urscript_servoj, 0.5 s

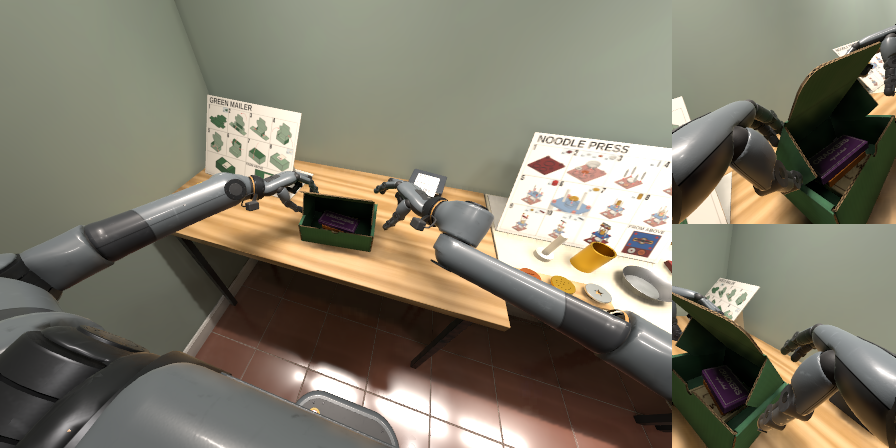R joints 46 52 -62 113 22 -27 73, 593 37 940, 17 57 -80, 82 37 44, 87, tips 17 -7 123, 28 97 125, 6 98 124, -13 40 67. L joints 5 76 -14 115 102 -22 -11, 582 263 917, 28 -50 -82, -81 34 -48, 49, tips 17 -14 124, 27 -80 125, 6 -78 124, -13 -40 66. Torso joints 599. Head 18 47. Camera 126 24 1353, 65 21 -73, 31 -95 0
servoj([0.8067, 0.9026, -1.0748, 1.9667, 0.3800, -0.4643, 1.2709]) # right
rq_move(23) # right
set_thumb([0.017, -0.007, 0.123]) # right
set_index([0.028, 0.097, 0.125]) # right
set_middle([0.006, 0.098, 0.124]) # right
set_ring([-0.013, 0.040, 0.067]) # right
servoj([0.0882, 1.3254, -0.2374, 2.0080, 1.7728, -0.3921, -0.1903]) # left
rq_move(126) # left
set_thumb([0.017, -0.014, 0.124]) # left
set_index([0.027, -0.080, 0.125]) # left
set_middle([0.006, -0.078, 0.124]) # left
set_ring([-0.013, -0.040, 0.066]) # left
set_torso([0.599])
set_head([0.3122, 0.8197])

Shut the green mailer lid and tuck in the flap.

servoj([1.2060, 1.0650, -1.1974, 2.1931, 0.8375, -0.8735, 1.1561]) # right
rq_move(0) # right
set_thumb([0.017, -0.013, 0.122]) # right
set_index([0.029, 0.106, 0.123]) # right
set_middle([0.006, 0.107, 0.125]) # right
servoj([0.2685, 1.3104, -0.2778, 1.9250, 1.7859, -0.6873, -0.4471]) # left
rq_move(131) # left
set_thumb([0.018, -0.015, 0.124]) # left
set_index([0.027, -0.077, 0.125]) # left
set_middle([0.006, -0.079, 0.125]) # left
set_torso([0.597])
